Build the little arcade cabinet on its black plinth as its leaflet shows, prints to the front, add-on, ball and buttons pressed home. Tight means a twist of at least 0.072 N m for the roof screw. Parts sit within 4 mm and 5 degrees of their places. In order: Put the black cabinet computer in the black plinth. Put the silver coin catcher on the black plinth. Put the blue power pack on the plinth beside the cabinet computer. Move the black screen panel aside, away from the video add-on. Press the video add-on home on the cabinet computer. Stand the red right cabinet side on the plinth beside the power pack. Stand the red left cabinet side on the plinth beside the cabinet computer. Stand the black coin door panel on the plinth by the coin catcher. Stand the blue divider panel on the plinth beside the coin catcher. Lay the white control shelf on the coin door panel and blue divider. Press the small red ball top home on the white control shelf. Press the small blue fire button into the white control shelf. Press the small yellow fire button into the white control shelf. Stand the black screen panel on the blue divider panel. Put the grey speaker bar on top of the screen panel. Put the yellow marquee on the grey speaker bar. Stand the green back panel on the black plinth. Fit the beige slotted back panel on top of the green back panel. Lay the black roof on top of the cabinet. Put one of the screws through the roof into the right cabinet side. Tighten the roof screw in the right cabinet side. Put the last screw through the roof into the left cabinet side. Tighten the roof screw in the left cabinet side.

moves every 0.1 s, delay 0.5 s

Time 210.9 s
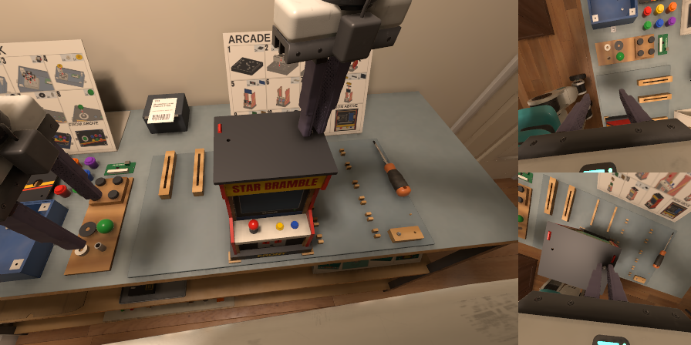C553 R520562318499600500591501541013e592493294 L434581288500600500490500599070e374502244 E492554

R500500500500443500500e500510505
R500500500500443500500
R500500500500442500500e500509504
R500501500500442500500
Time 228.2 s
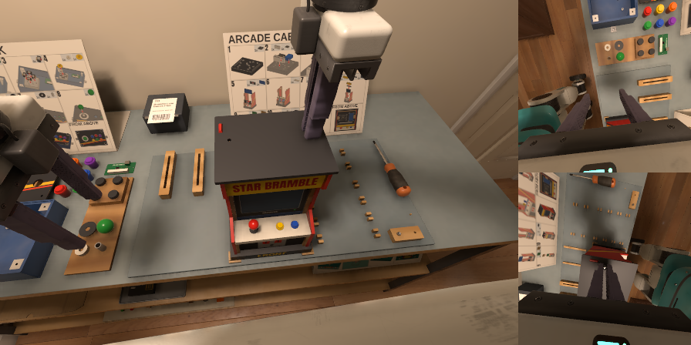C553 R520564317500600499513499401007e587482288 L434581288500600500490500599070e374502244 E492554

R500497500500453500500
R500497500500444500500e506514509
R500500500500443500500
R500501500500443500500e505514509
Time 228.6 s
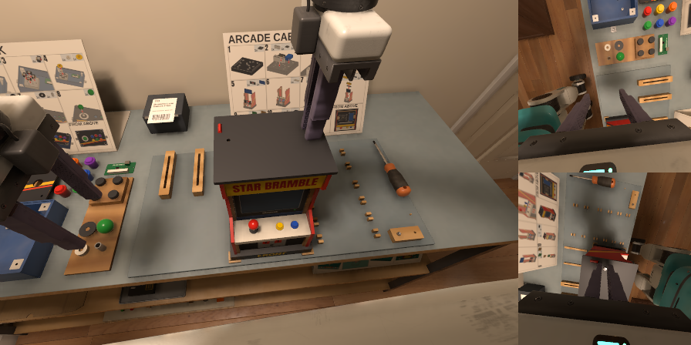C553 R520564318500600500514500401013e587481288 L434581288500600500490500599070e374502244 E492554

R500500500499442500500
R500500500500442500500e503513508
R500500500500443500500
R500500499500442500500
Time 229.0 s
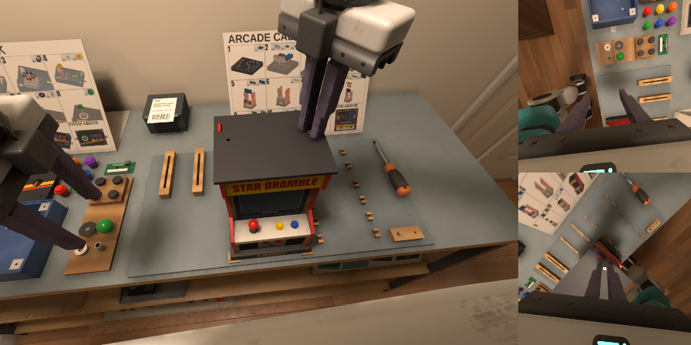C553 R520563318500600500574500432013e589485290 L434581288500600500490500599070e374502244 E492554

R500500500500442500500e501511506
R500501500500443500500
R500500500500443500500
R500500500500442500500e501511505
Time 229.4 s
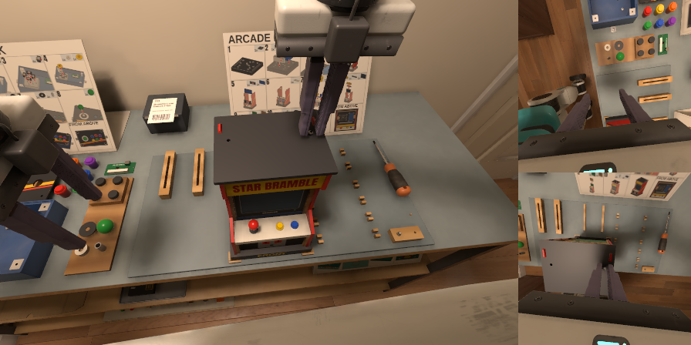C553 R520563318500600500599500514013e592492294 L434581288500600500490500599070e374502244 E492554

R500500500500442500500
R500500500501442500500e500510505
R500500500500442500500
R500500500500443500500e500509504
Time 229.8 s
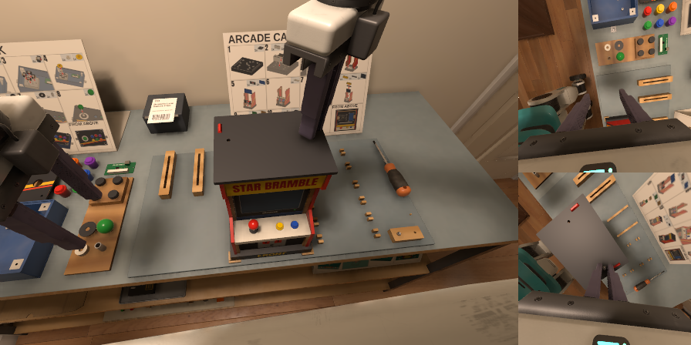C553 R520563318500600499553501585013e593498297 L434581288500600500490500599070e374502244 E492554

R500501500500443500500
R500500500500442500500e500509504
R500500500500442500500
R499500500500442501500
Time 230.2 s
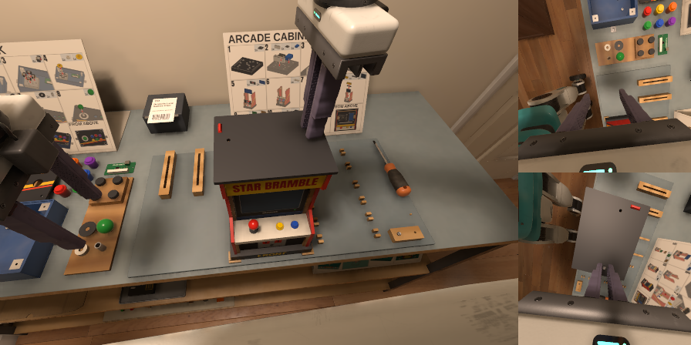C553 R520563318500600500467500594013e593503299 L434581288500600500490500599070e374502244 E492554

R500501500500442500500e500509503
R500502500500443500500
R500503500500447500486
R500503500500467500500e501505501
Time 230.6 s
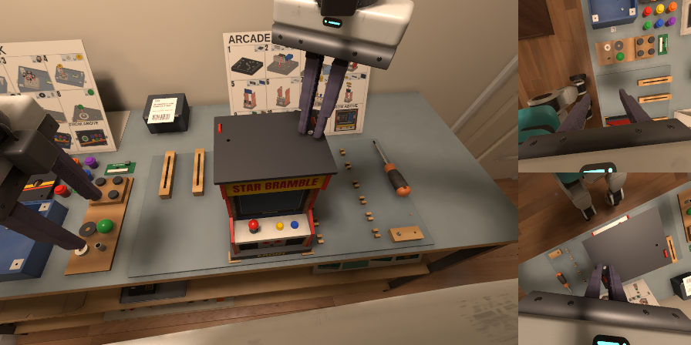C553 R520563318500600500406500535013e593507301 L434581288500600500490500599070e374503244 E492554

R500501500500488500500
hold
hold
hold
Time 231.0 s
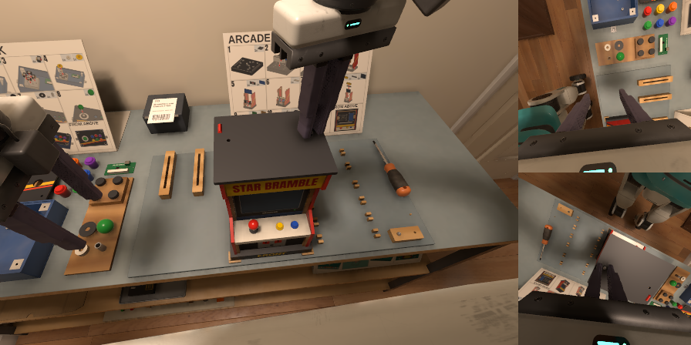C553 R520564318500600500413500451013e592512303 L434581288500600500490500599070e374502244 E492554

hold
hold
hold
hold
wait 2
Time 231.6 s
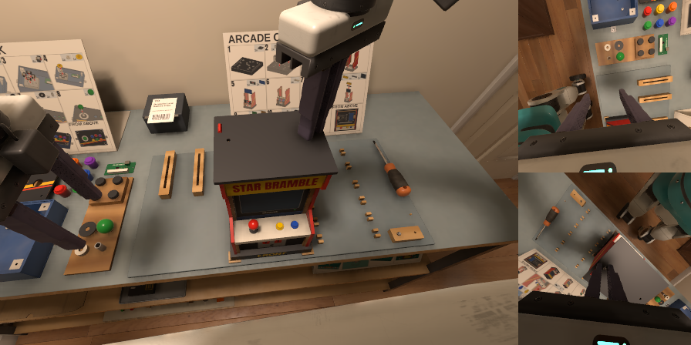C553 R520564318500600500424500435013e592513303 L434581288500600500490500599070e374502244 E492554

R500500500500524500500
R500500500500548500500
R500500500500556500500e502490496
R500500500500556500500
R500500500500556500500
R500500500500556500500e501489496
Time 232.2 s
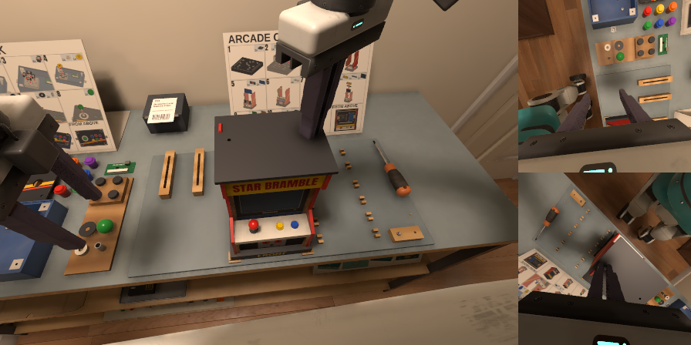C553 R520564318500600500424500435007e592513304 L434581288500600500490500599070e374502244 E492554

R500500500500557500500
R500500500500557500500
R500500500500556500500e499489495
R500500500500556499500
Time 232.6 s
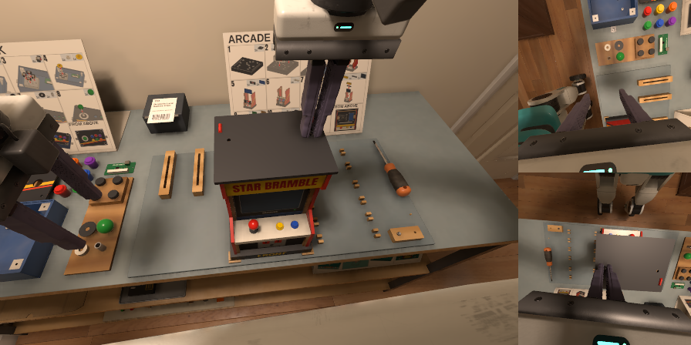C553 R520564318500600500400500508007e593510302 L434581288500600500490500599070e374502244 E492554

R500500500500557499500
R500500501500557500500e500489495
R500500501500556500500
R500500500500552500500
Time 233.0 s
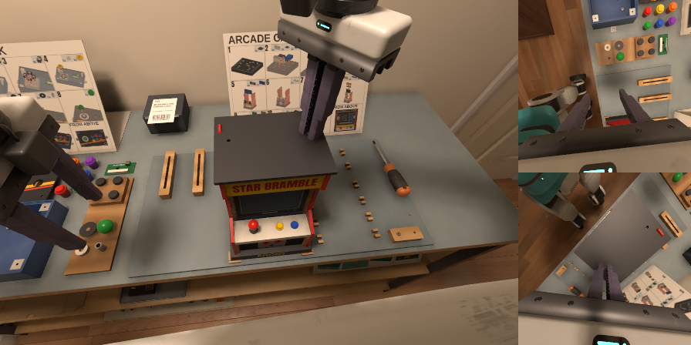C553 R520564318500600500441500581007e593506301 L434581288500600500490500599070e374502244 E492554

R500500500500533500500e500492496
hold
hold
R500500501500500500500
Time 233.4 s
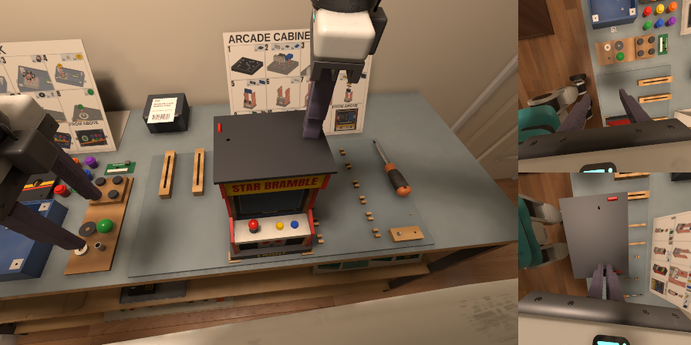C553 R520564318500600500523500597007e593501298 L434581288500600500490500599070e374502244 E492554

R500500501500504500500
R500500500500521500500
R500500500500539500500
R500500500500547500500e498489494
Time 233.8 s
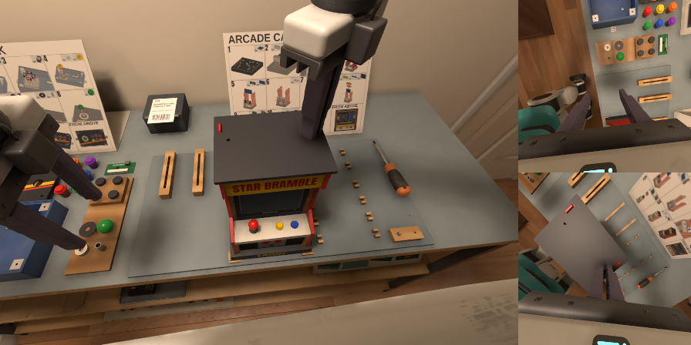C553 R520564317500600500567500574007e592498297 L434581288500600500490500599070e374502244 E492554

R500500501500549500500
R500500501500550500500
R500500501500550500500e496487494
R500500500500550500500
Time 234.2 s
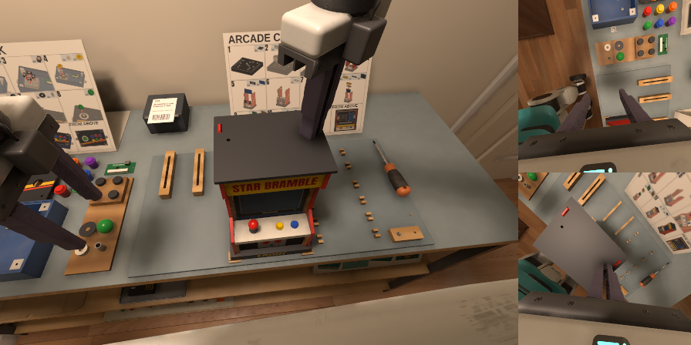C553 R520564318500600499577500564007e592497297 L434581288500600500490500599070e374502244 E492554

R500500500500549500500
R500500500500549500500e495487492
R500500501500550499500
R500500500500550499500
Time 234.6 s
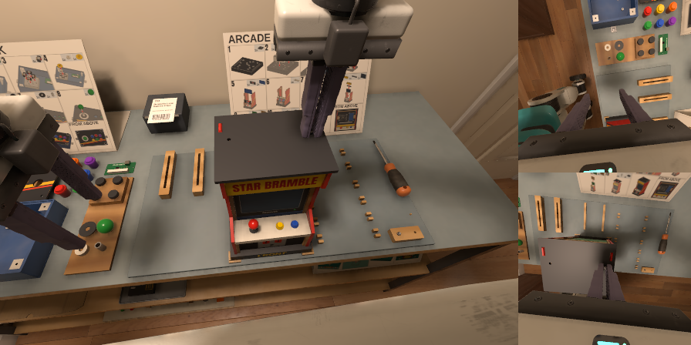C553 R520564318500600499600500495007e592493295 L434581288500600500490500599070e374502244 E492554

R500500500500546500500e495487491
R500500500501528500500
R500500500501510500500
hold
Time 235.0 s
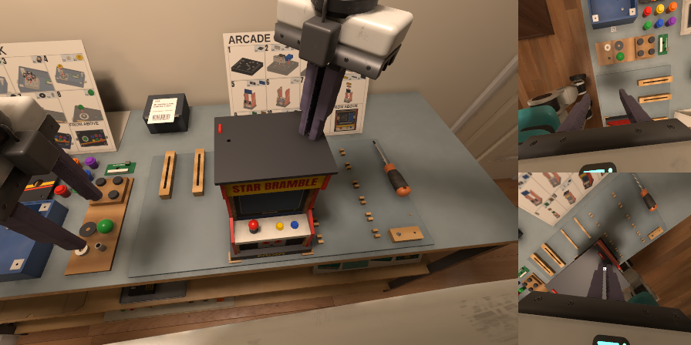C553 R520564317500600499570500428007e590487291 L434581288500600500490500599070e374502244 E492554

hold
R500500501500500500510
R500500501500500500506
hold
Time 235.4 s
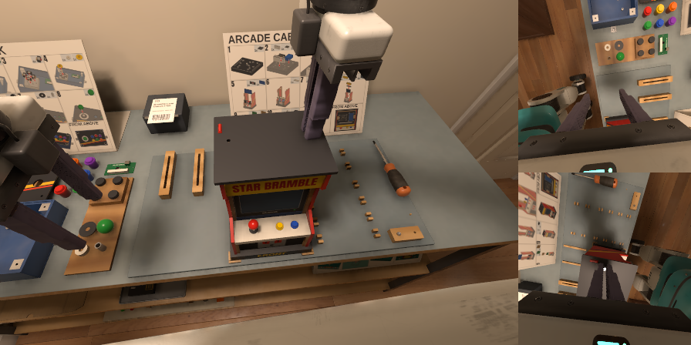C553 R520564318500600500515500401007e587482288 L434581288500600500490500599070e374502244 E492554

hold
R500500500
hold
hold
hold
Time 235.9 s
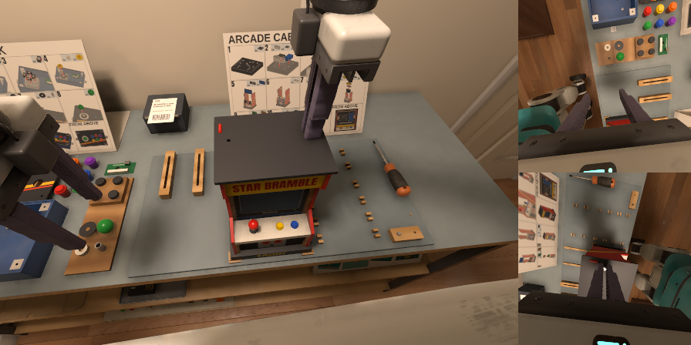C553 R520564318500600500513500401009e587482288 L434581288500600500490500599070e374502244 E492554

hold
R501480500
R504463499500498500500
R512471496500487500500
R521489494499475500500
R527500492499470500500e527513494
R529505492500468500500e529514492
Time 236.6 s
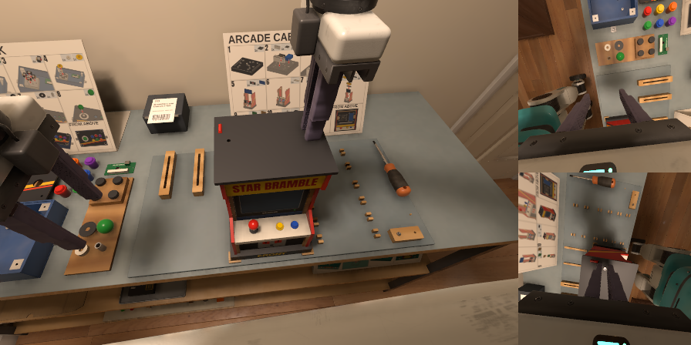C553 R520563317500600500513500401013e587482288 L434581288500600500490500599070e374502244 E492554

R529512491500467500500e529518493
R529521491499468500500
R529531492500468499500
R529537492500468499516
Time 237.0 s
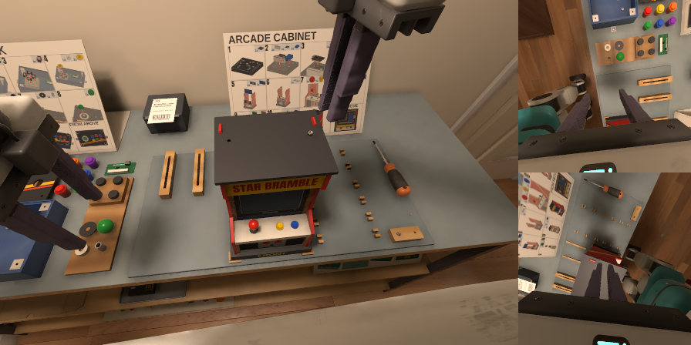C553 R527553316500600500538500407013e594482285 L434581288500600500490500599070e374502244 E492554

R529540491500468500500
R529541491500468500500
R529541491500467499500e523529486
R529540492500467499500e521527483
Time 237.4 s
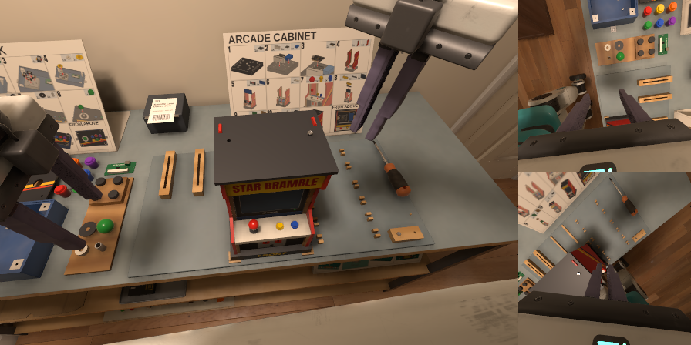C553 R540560312499600500577500437013e607491281 L434581288500600500490500599070e374502244 E492554

R529540492500468500500
R529541491500468500500
R529541491500468500500e517534476
R529540492500468499500e516533474
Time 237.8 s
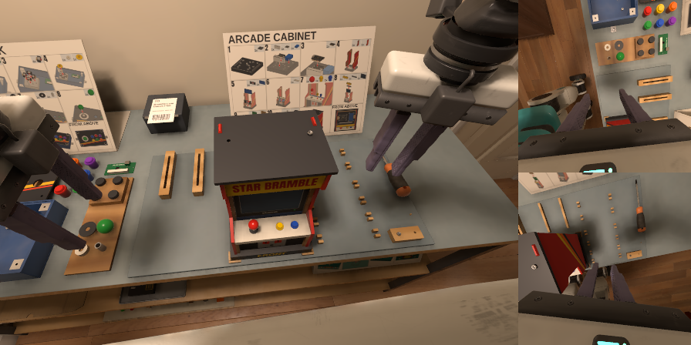C553 R553578308499600500598501481029e620505277 L434581288500600500490500599070e374502244 E492554

R529540492501467499500
R528539492501469500500
R521535494500477500500
R513530496500486499500
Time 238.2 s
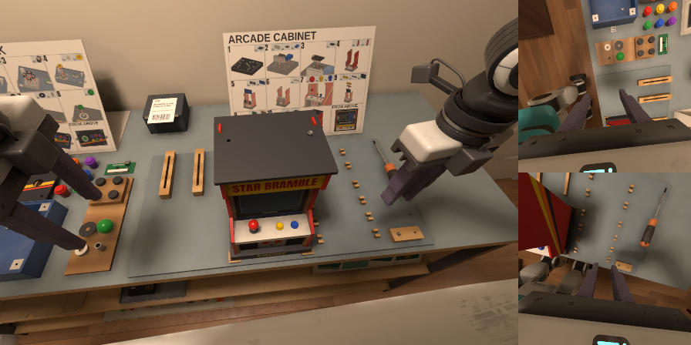C553 R565596305499600499595501530029e629519268 L434581288500600500490500599070e374502244 E492554

R507522498501492499500
R504514499501496500500
R502506499500498500500
hold
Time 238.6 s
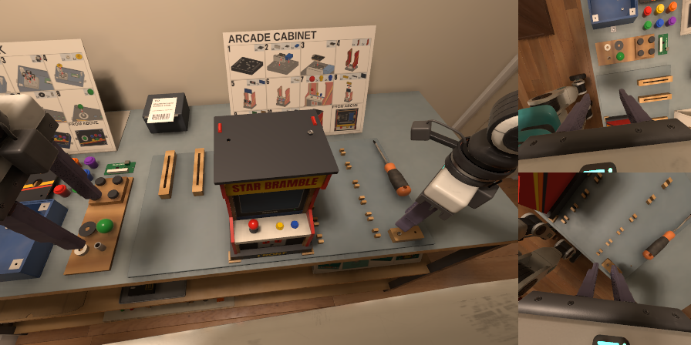C553 R578614301499600499572501570029e635531256 L434581288500600500490500599070e374502244 E492554

hold
hold
R501510501
R501518502
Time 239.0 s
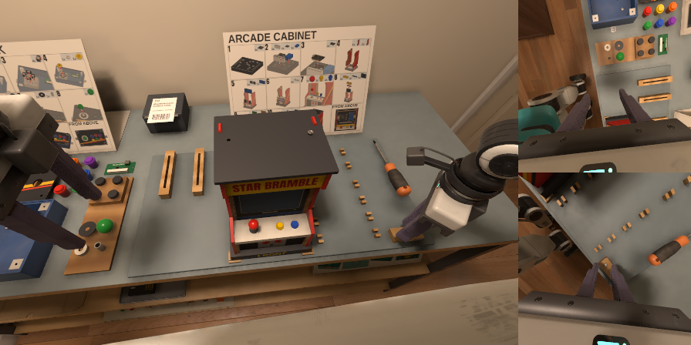C553 R581622300500600500563500577029e636533254 L434581288500600500490500599070e374502244 E492554

R501515501
R500508500
R500504500
hold
hold
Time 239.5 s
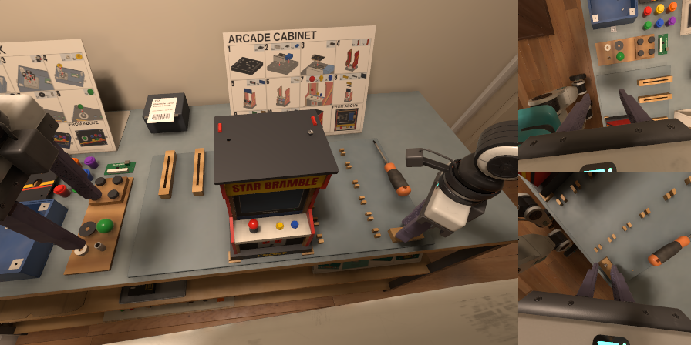C553 R581624301500600500563500578029e635533255 L434581288500600500490500599070e374502244 E492554

R500499500500500500470
hold
R500500500
hold
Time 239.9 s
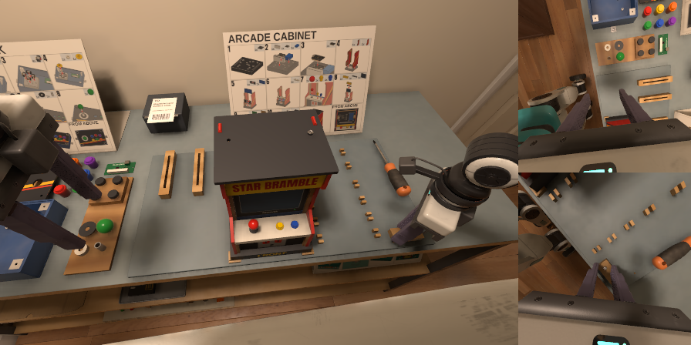C553 R581629301500600500563500578029e635533257 L434581288500600500490500599070e374502244 E492554

hold
hold
hold
hold
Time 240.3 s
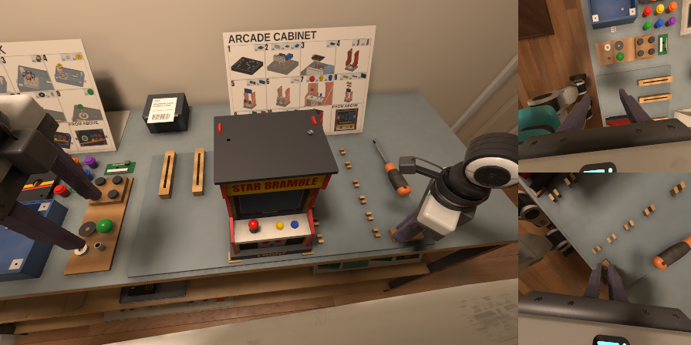C553 R581628301500600500563500578008e635533257 L434581288500600500490500599070e374502244 E492554

R497478500500499500500
R493456501500495500500
R483451502500484500500
R474455503499472500500
R469457505499467500500
R467457505500466500500
R466457505500466500500
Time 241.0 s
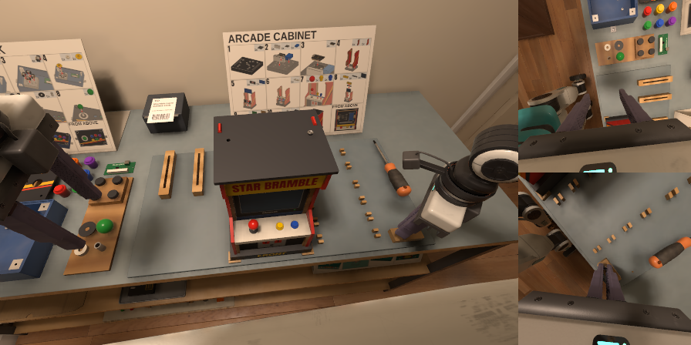C553 R580622301500600500562500579007e635533255 L434581288500600500490500599070e374502244 E492554

R466457505500466500500
R467457505499467500500
R467458505499467500500
R467458505500467501500
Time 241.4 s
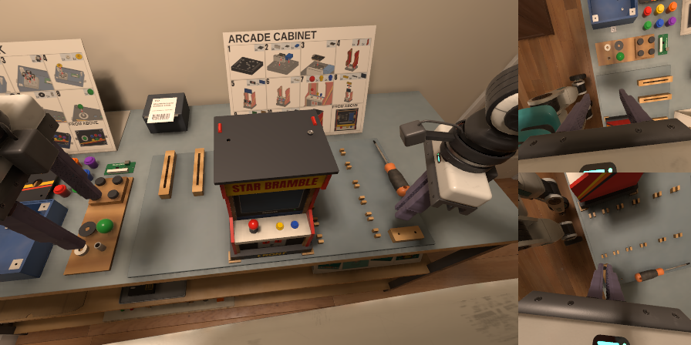C553 R569602303500600500525500597007e633528261 L434581288499600500490500599070e374502244 E492554

R467458505500467501500e474471520
R467458504500467501500e472469517
R467460505500467501500e471475517
R468469505500467500500e470482518
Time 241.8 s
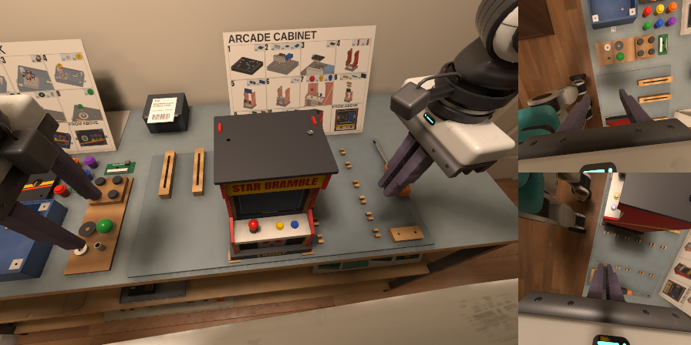C553 R554583305501600500474501597007e625518276 L434581288499600500490500599070e374502244 E492554

R468479505500467500500e470487518
R467488505500467501500e470493518
R467494505500467501500e471497517
R467498505500467501500e471500517
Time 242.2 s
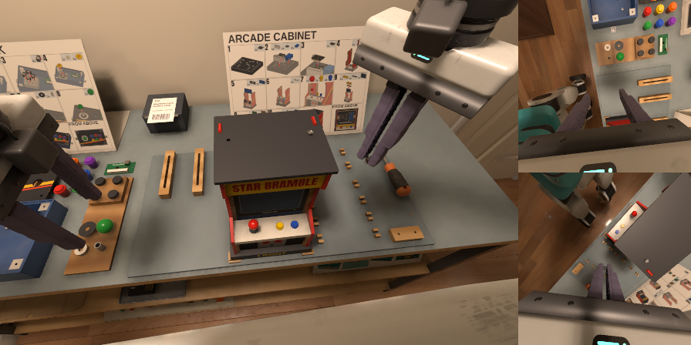C553 R539564307500600500430500571007e613505285 L434581288499600500490500599070e374502244 E492554

R467499505501467501500e470501516
R467500505501467501500e470501514
R467499505500467501500e469502513
R467499505500467500500e469504512
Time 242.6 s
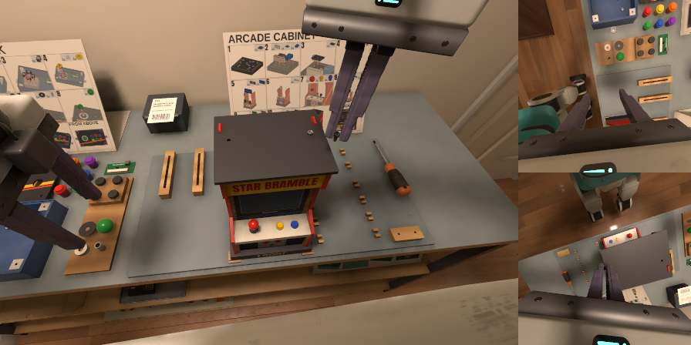C553 R525555309500600499404501528007e599499294 L434581288499600500490500599070e374502244 E492554

R467500505501467501500e468504510
R468500504500467501500e469504508
R469500504500468501500e469505507
R474504504501474501500e476505505
